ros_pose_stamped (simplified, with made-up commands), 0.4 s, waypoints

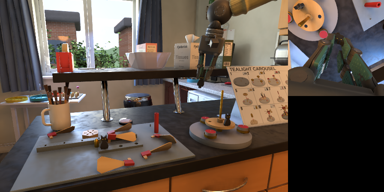R 654 -479 242, 19 2 -98, 94 28 19, 18. Base. Camera 293 205 311, 70 -68 -21, -69 -72 0
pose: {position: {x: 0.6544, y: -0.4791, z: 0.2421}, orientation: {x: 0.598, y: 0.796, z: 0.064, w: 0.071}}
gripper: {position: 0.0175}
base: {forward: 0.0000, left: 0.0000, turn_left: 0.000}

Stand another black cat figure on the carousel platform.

pose: {position: {x: 0.5829, y: -0.5337, z: 0.2355}, orientation: {x: 0.666, y: 0.738, z: 0.074, w: 0.076}}
gripper: {position: 0.0000}
base: {forward: -0.0001, left: 0.0000, turn_left: -0.001}
